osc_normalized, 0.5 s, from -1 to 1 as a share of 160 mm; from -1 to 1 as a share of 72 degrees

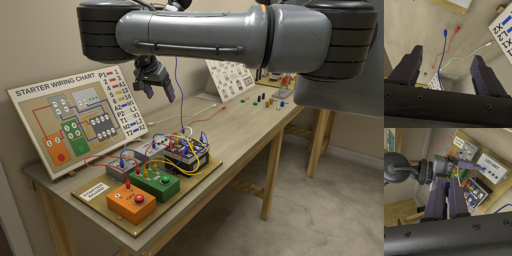R 569 -108 1216, 0 77 -64, 42 -58 -69, 10. L 526 -39 1049, 0 -49 -87, 100 1 -1, 75. Base. Camera 33 709 1353, 40 -81 -43, -89 -45 0

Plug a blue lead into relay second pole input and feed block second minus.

[0.001, 0.002, 0.591, 0.000, 0.000, 0.000, 0.99, 0.045, -0.071, -0.278, 0.000, 0.000, 0.000, -0.61, 0.000, 0.000, 0.000]
